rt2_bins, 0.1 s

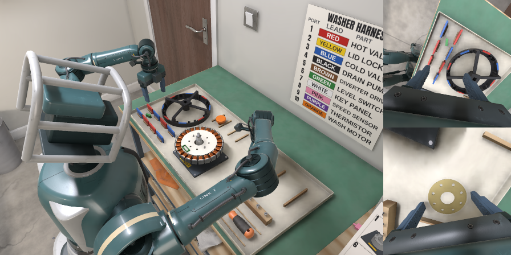R 568 -52 30, 0 2 -100, 83 55 1, 110. L 404 409 154, -1 -1 -100, 97 25 -1, 80. Base. Camera 19 -561 878, 36 65 -67, 83 -55 -7

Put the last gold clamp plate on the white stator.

0 128 127 126 128 128 128 0 128 128 128 128 128 128 69 128 128 128
